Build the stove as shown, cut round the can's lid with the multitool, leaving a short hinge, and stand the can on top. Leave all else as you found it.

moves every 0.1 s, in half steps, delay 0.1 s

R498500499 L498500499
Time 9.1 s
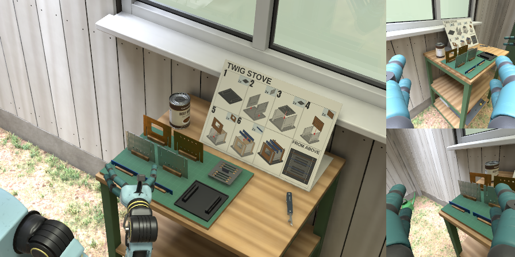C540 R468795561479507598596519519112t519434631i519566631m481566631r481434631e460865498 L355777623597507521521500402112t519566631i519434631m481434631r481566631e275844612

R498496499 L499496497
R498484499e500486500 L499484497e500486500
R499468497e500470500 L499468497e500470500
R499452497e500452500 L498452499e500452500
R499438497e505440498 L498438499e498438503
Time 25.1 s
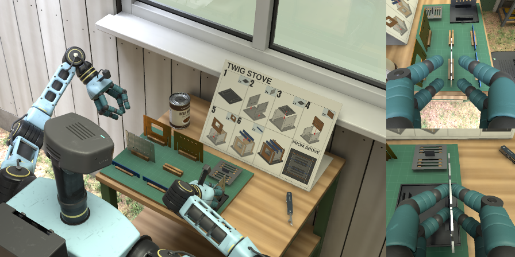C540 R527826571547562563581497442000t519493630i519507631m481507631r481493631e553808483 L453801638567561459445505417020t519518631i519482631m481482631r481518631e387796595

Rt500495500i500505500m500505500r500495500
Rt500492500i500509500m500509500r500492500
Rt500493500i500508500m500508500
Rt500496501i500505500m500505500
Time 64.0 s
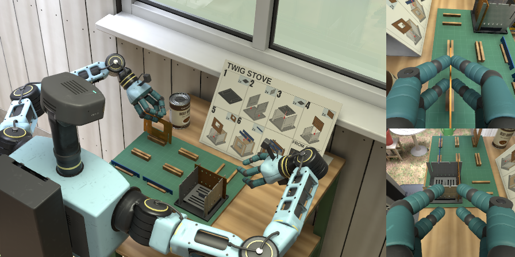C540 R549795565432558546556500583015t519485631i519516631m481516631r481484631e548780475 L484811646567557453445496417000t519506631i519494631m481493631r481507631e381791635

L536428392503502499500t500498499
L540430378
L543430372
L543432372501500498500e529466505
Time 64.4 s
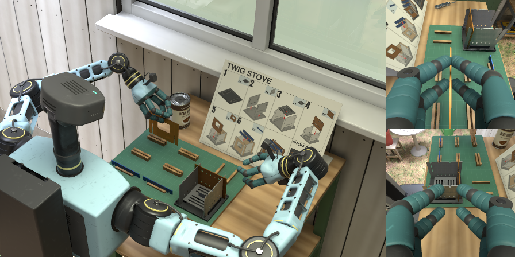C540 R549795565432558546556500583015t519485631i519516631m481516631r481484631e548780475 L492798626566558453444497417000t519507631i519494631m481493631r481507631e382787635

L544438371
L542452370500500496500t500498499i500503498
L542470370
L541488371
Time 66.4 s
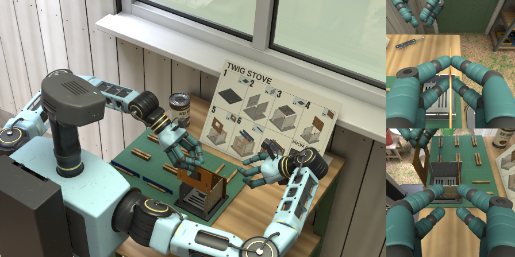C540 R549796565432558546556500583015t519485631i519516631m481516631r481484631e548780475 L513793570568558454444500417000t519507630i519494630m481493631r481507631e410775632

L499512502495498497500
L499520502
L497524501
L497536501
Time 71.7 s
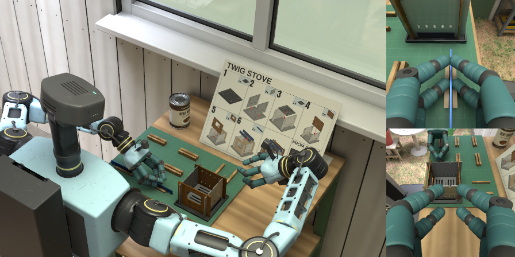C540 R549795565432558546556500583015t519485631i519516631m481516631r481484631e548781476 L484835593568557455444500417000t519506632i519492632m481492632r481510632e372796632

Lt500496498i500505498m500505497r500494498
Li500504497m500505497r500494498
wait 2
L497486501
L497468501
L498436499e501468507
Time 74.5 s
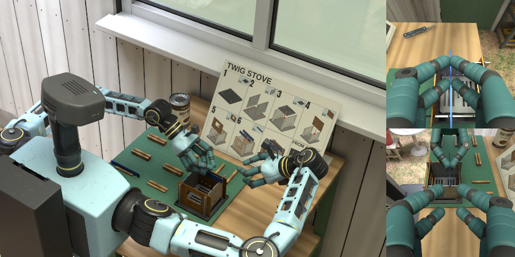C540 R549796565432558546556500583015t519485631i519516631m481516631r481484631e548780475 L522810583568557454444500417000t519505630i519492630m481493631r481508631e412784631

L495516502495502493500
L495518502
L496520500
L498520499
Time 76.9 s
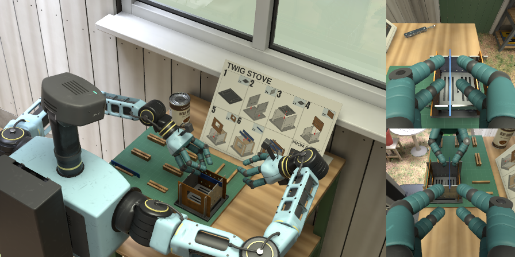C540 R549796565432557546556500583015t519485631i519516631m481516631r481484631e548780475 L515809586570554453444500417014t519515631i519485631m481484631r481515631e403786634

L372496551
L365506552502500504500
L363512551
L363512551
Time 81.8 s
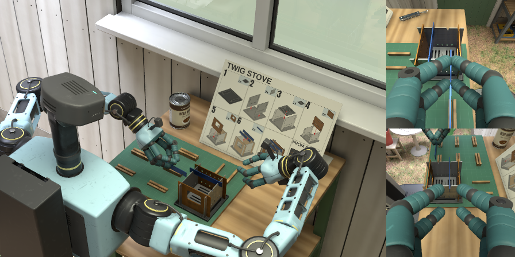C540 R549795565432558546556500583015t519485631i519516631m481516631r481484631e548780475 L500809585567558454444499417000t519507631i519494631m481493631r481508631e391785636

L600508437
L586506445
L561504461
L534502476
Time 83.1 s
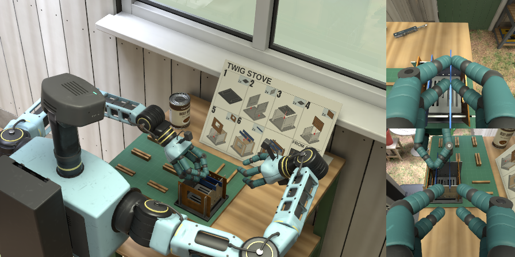C540 R549795565432558546556500583015t519485631i519516631m481516631r481484631e548781475 L517810575568557454444500417000t519507631i519494631m481493631r481508631e410784632

L493512501495500493500
L495516502i500503498
L496520502498500496500t500499499
L497520501
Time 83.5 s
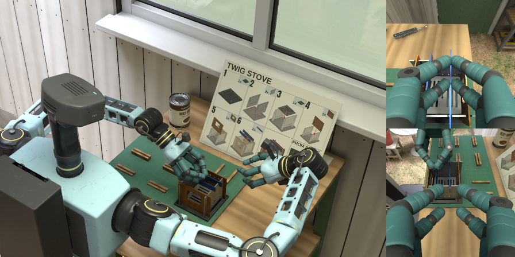C540 R549795565432558546556500583015t519485631i519516631m481516631r481484631e548781476 L516812576570554453444500417000t519507630i519494631m481493631r481508631e408786632

L498518499
Lt500498499
hold
hold
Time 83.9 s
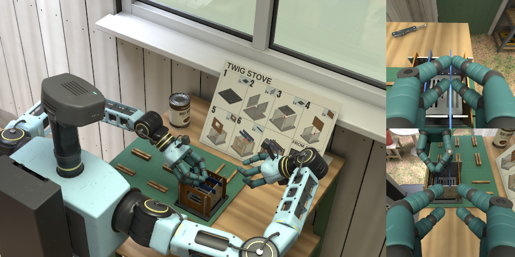C540 R549795565432558546556500583015t519485631i519516631m481516631r481484631e548781476 L517815576570554453444500417000t519507630i519494630m481493631r481507630e408788632

hold
Lt500501500i500500499m500501499r500498499
Lt500507501i500493501m500496500r500504500
L496500500t500510501i500489501m500492501r500508501
Lm500492501r500508501
hold
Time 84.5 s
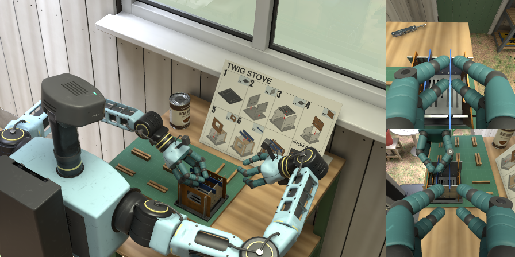C540 R549796565432558546556500583015t519485631i519516631m481516631r481484631e548781476 L516815576570554453444499417011t519514631i519487631m481488631r481512631e408788632

L496496500t500501500m500497500
L491482504i500499500
L486468508
L481458510t500499500i500501500
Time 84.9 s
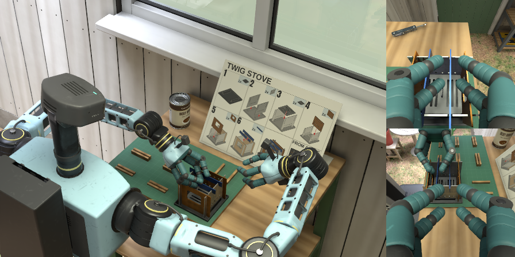C540 R549796565432558546556500583015t519485631i519516631m481516631r481484631e548781476 L516814576570554453444499417018t519517631i519483631m481484631r481516631e407787633

L480456511
L484468507t500499500
Li500501500
hold
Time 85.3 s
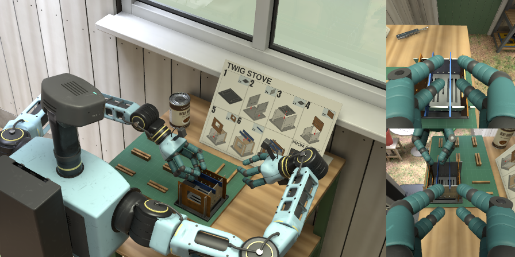C540 R549795565432558546556500583015t519485631i519516631m481516631r481484631e548781475 L513808577570554453444499417016t519516631i519484631m481484631r481516631e405785633

L497496501
hold
hold
L492498523501496498500t500506500i500494500m500494500r500506500
L485498551499492497500t500518500i500482500m500483500r500518500
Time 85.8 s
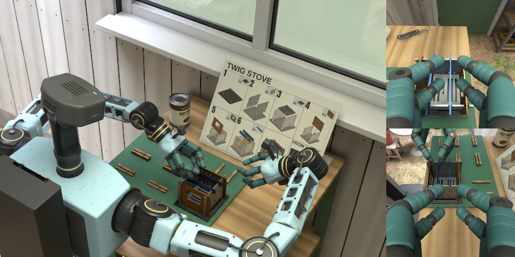C540 R549795565432558546556500583015t519485631i519516631m481516631r481484631e548781476 L513807578570554453444500417015t519516631i519484631m481484631r481516631e404785634

L478498587499486497500t500529500i500471500m500471500r500529500
L472496610498480496500t500536500i500463500m500463500r500537500
L469496627498476495500i500471499r500529499
L468496634498476495500t500516499
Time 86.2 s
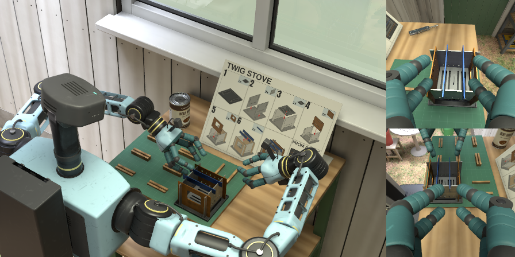C540 R549795565432557546556500583015t519485631i519516631m481516631r481484631e548781475 L510807591574552458451500413077t519548632i519455632m481455632r481545633e394787635

L469496636500476496500m500492499e434504504
L468496638500476496500e437502501
L468496638500474496500
L468496638498474495500i500499500
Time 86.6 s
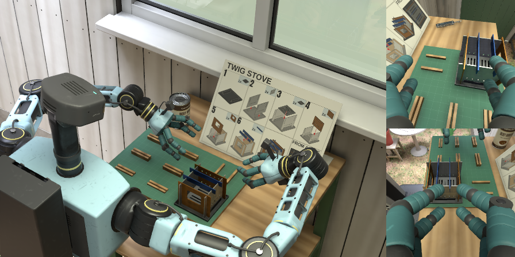C540 R549795565432557546556500583015t519485631i519516631m481516631r481484631e548780475 L505806616581550469464501407099t519558631i519443631m481443631r481557631e384787636

L468498638498474495500
L468498638498474495500
L468496638498474495500
L466496637498474495500
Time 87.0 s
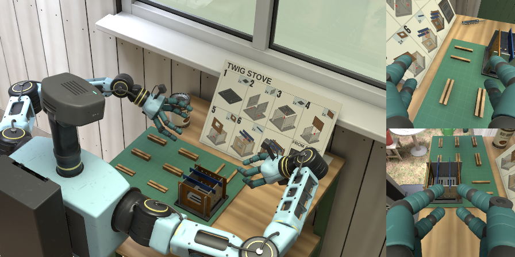C540 R549795565432558546556500583015t519485631i519516631m481516631r481484631e548780475 L501806635586547479476500403100t519558631i519442631m481442631r481558631e378789635

L466496637500474496500
L466496637500474496500
L469496636501474494500
L470496630499474493500
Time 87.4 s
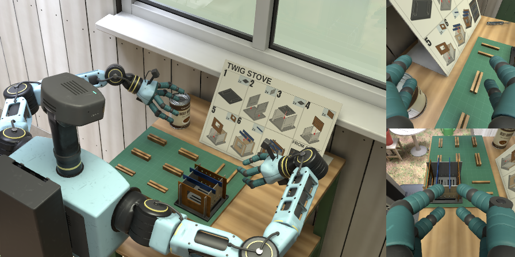C540 R549795565432558546556500583015t519485631i519516631m481516631r481484631e548780475 L495805657589545490489500401100t519558631i519442631m481442631r481558631e376790634

L473498611500478496500
L478498587499482497500
L485498554
hold
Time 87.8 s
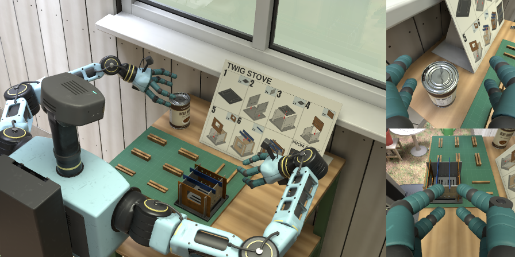C540 R549795565432558546556500583015t519485631i519516631m481516631r481484631e548780475 L491805674590543500500500400100t519558631i519442631m481442631r481558631e377791634

L497498510
hold
hold
hold
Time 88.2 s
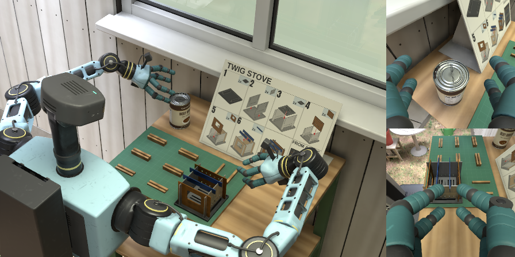C540 R549795565432558546556500583015t519485631i519516631m481516631r481484631e548780475 L491805677590543502502500400100t519558631i519442631m481442631r481558631e377791634

L505526498499500493500
L513554498502500485500
L523588499501500478500e517562487
L528606500501500473500e526582478
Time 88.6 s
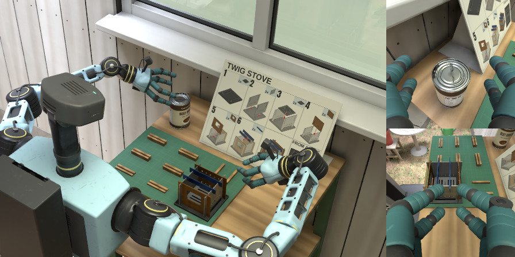C540 R549795565432558546556500583015t519485631i519516631m481516631r481484631e548780475 L493811677593537502502500400100t519558631i519442631m481442631r481558631e378796633

L531608499499498477500
L528600500499498481500
L523582499
L520564497
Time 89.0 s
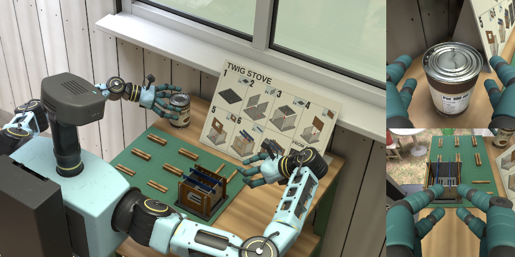C540 R549795565432558546556500583015t519485631i519516631m481516631r481484631e548780475 L498827677596527502502500400100t519558631i519442631m481442631r481558631e384808630

L513540498
hold
hold
hold
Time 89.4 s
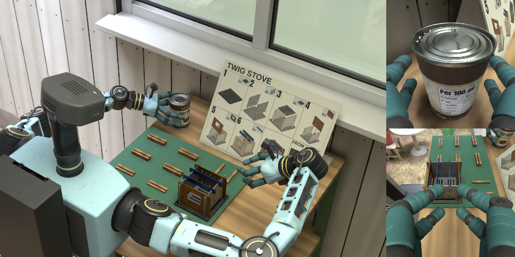C540 R549795565432558546556500583015t519485631i519516631m481516631r481484631e548780475 L500832677597526502502500400100t519558631i519442631m481442631r481558631e387810628

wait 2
Lt500488500i500513500m500511500r500488500
hold
Lt500488500i500512500m500511500r500488500
Lt500489500i500511500m500510500r500489500
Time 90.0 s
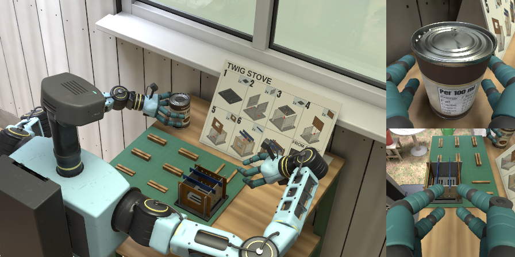C540 R549795565432558546556500583015t519485631i519516631m481516631r481484631e548780475 L500832677597526502502500400080t519548631i519452631m481451632r481549631e387810628

Lt500495500i500505500m500509500r500495500
Lt500495500i500505500m500504500r500500499
Lt500499500i500501500m500499500r500499500
Lt500490499i500515499m500513499r500485499
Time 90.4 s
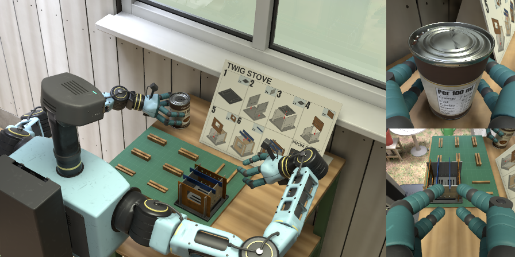C540 R549795565432558546556500583015t519485631i519516631m481516631r481484631e548780475 L500832677597526502502500400068t519542631i519458631m481457632r481545631e387810628

Lt500481497i500529495m500528495r500470496
Lt500474495i500539490m500539491r500461491
Lt500478496i500534492m500533493r500466493
Lt500483498i500527495m500527496r500473496
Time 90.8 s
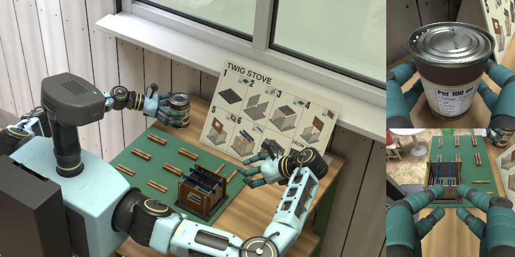C540 R549796565432558546556500583015t519485631i519516631m481516631r481484631e548780475 L500832677597526502502500400063t519539630i519460631m481459631r481541631e387810628

Lt500487499i500521497m500520498r500479498
Lt500491500i500516499m500516499r500484499
Lt500492500i500513499m500513499r500487499
Lt500493500i500512499m500512499r500488500
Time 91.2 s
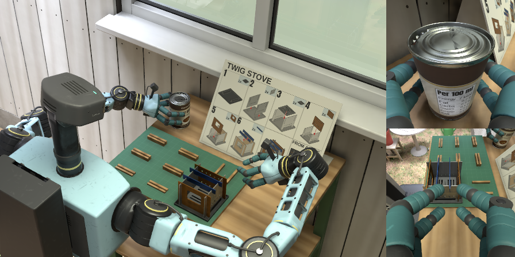C540 R549795565432558546556500583015t519485631i519516631m481516631r481484631e548780475 L500832677596526502502500400064t519540631i519460631m481458631r481542631e387810629

Lt500492500i500514499m500513499r500487500
Rt500497501i500503501m500503501r500498501 Lt500491500m500514499r500485499
Rt500485504i500515504m500515504r500486504
Rt500468504i500533504m500533504r500468504
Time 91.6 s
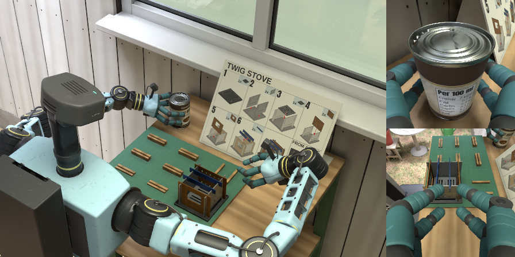C540 R549795565432558546556500583017t519483631i519516631m481517632r481483631e548780475 L500832677597526502502500400064t519540631i519460631m481458631r481542631e387810628

Rt500457500i500541500m500544500r500457500
Rt500465497i500539496m500539496r500461496
Rt500477495r500474495
Ri500514497r500487497
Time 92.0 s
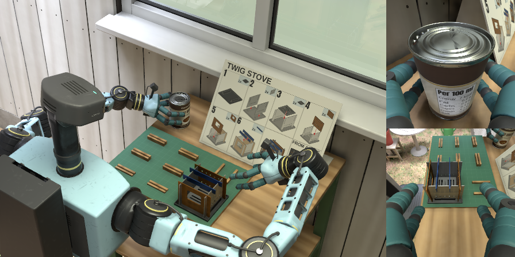C540 R549795565432558546556500583100t519441633i519557633m481558633r481443633e548780475 L500832677597526502502500400064t519540631i519460631m481458631r481542631e387810628

Rt500496499
hold
R498500499497508498500t500513500i500488500m500488500r500512500 L498488499t500489499i500517498m500517499r500482499
R503504499490522494500t500512500i500488500r500512500 L498466499i500518498
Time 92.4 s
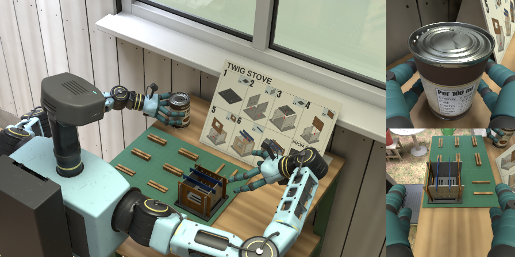C540 R549795565432558546556500583112t519434631i519566631m481565631r481434631e548780475 L500832677597526502502500400064t519540631i519460631m481458631r481542631e387810628

R507510499481542489500t500511500i500489500m500488500r500511500 L494448490501504498500t500488499m500518498
R512516500473560482500t500511499i500490499m500489499r500510499 L487436474501512498500t500489499
R513518501468572479500t500512497i500489499m500489498r500511499 L475444447501524498500
R515520502466578478500t500512494i500489497m500489494r500511497 L464462417500538500500t500490499i500517498m500516498r500483498
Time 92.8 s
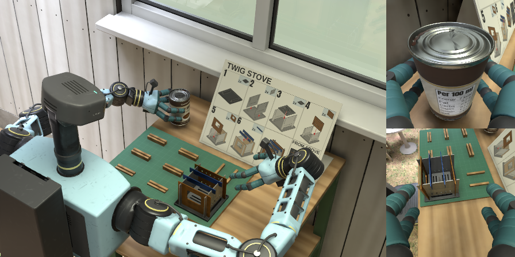C540 R551798565447567553573504568085t519450631i519552631m481550631r481448631e545777469 L499826675597526499499500400064t518540631i519460631m481458631r481542631e383807630

R517520503466580478500t500515485i500488490m500487487r500512489 L456480395500548500500
R518522505470584480500t500515484i500484484m500483483r500516484 L453492381500552500500m500515499r500484499
R519522506472586484500t500512486i500485483m500486485r500515483 L451496376500548500500t500491500i500516499r500485499
R520524505479588488500t500509491i500488487m500489489r500512487 L450496373500542500500e450502490
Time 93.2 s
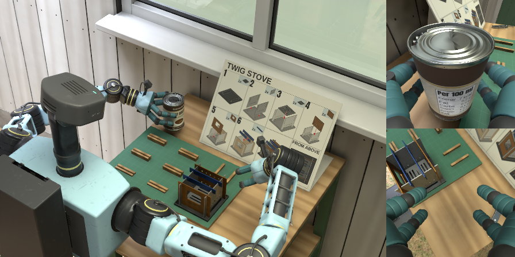C540 R555802566480581555595504529050t519469616i519535621m481533619r481465621e543774465 L493822659594526477476500403064t518540631i519460631m481458631r481542631e377808629

R520524505483590493500t500507495i500492491m500492493r500508491 L449496372500532500500i500515499m500515499r500486499e442498488
R520524505491592495500t500502498i500493495m500494496r500507495 L449496372498526499500i500516498r500485499e434494486
R521524507495592497500t500503499i500498498m500498498r500502498 L448498369498520499500t500490499i500517498m500517499r500484499
R521526507498594499500i500497499m500498499r500503499 L448498369498518499500i500518498r500483499
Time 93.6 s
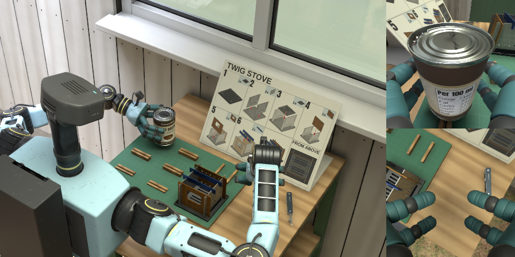C540 R560807567512587548597500475032t519476610i519524610m481524610r481476610e544775466 L485822636588526460459500409064t518540631i519460631m481458631r481542631e366807627

R521526507500594500500t500502499i500500499m500498499r500501499 L450500370498516499500
R523528508501594498500t500503498i500497498m500494498r500504498 L450502373500514500500
R523528508501594498500t500501500i500498500m500499500r500501500e534538570 L457514393500512500500
R523528508499594497500i500499500r500501500 L470534428
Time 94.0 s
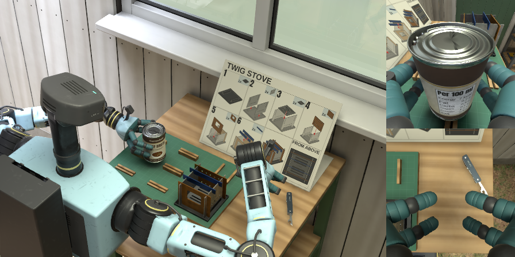C540 R564811569534587536572501431027t519479608i519523609m481520608r481478609e548780474 L478823616585526454453500412064t518540631i519460631m481458631r481542631e357806623

R523528508499594497500t500499501 L483544461498506499500i500516499m500516499r500484499
R525528509498592499500 L493540484
R525528509498592499500 L497526494
R525528509498594499500
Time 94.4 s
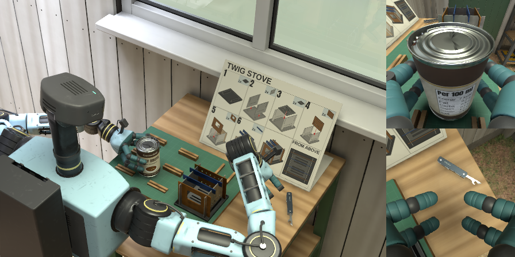C540 R568815570546587518536501407028t519478609i519522609m481522609r481478609e552786487 L476829612584526452451500413064t518540631i519460631m481458631r481542631e355808621

R524528507498594499500
R523530508498594499500e506514591
R525530509498592499500e503496587
R525528509498592499500e502478582
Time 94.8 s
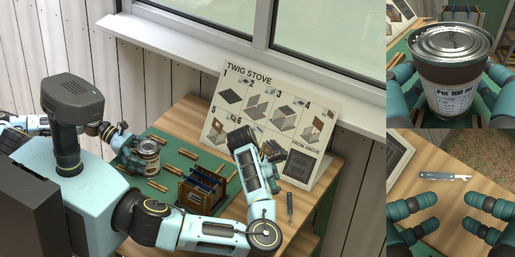C540 R573820571549587494486501401028t519478609i519522609m481522609r481478609e553789502 L476829611584526452451500413064t519539631i519459631m481458631r481542631e355808621

R527528509498592499500e499466578
R527526509500592500500e496464576
R528526507503592499500e493470569
R528524507504592500500e489476568
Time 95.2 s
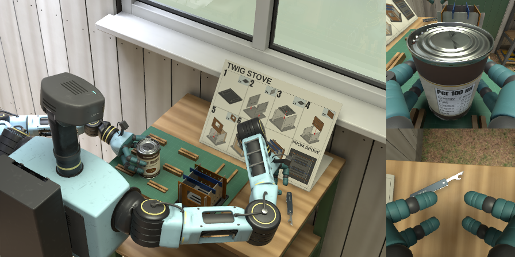C540 R577825572539587470440500420028t519478609i519522609m481522609r481478609e552785514 L476829611584526452451500413064t519540631i519459631m481458631r481542631e355808621

R528526507504592500500e486482570
R529526505506592501500e484478565
R529526505509590500500e484476565
R529524505509590500500e478480563
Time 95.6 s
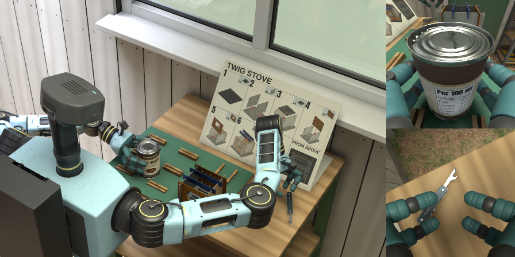C540 R581830573519588456408500460028t519478609i519522609m481522609r481478609e550781524 L476829611584526452451500413064t519540631i519459631m481458631r481542631e355808621

R529520505509582500500
R523518504509570500500
R517512503507550499500
R507508499
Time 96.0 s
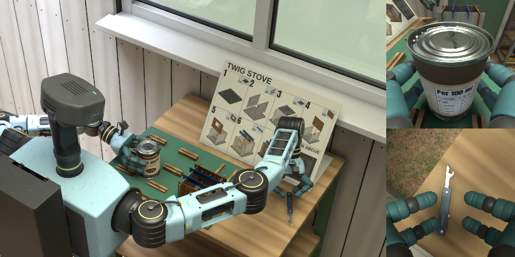C540 R585833574498590457400500503028t519478609i519522609m481522609r481478609e546781533 L476829611584526452451500413064t519540631i519459631m481458631r481542631e355808621

hold
R499500497501504498500
hold
hold
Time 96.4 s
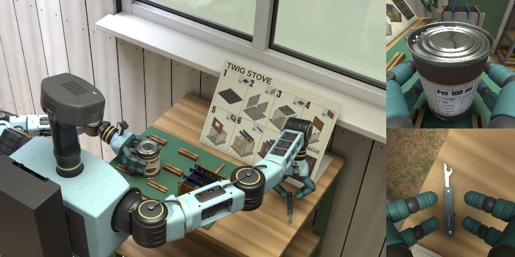C540 R586834574495591458401500512028t519478609i519522609m481522609r481478609e546781534 L476829611584526452451500413064t519539631i519459631m481458631r481542631e355808621

hold
hold
hold
R499498497
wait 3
R498520496500498500500
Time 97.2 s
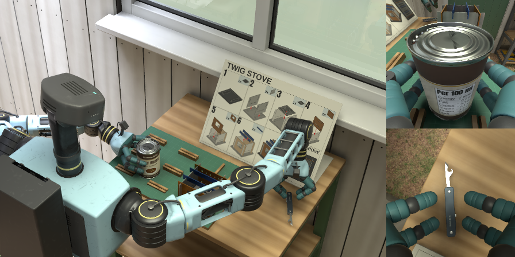C540 R586834574495591458401500512028t519478609i519522609m481522609r481478609e546781534 L476829611584526452450500413064t519540631i519459631m481458631r481542631e355808621

R498540492500496500500
R499558490500494500500
R499560490500494500500
R498550492
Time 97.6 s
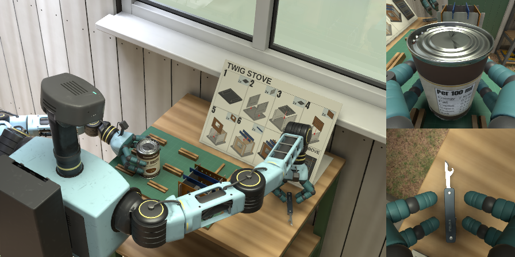C540 R586840573496591458400500510028t519478609i519522609m481522609r481478609e546784533 L476829611584526452450500413064t519540631i519459631m481458631r481542631e355808621

R498538492
R498522495
hold
hold
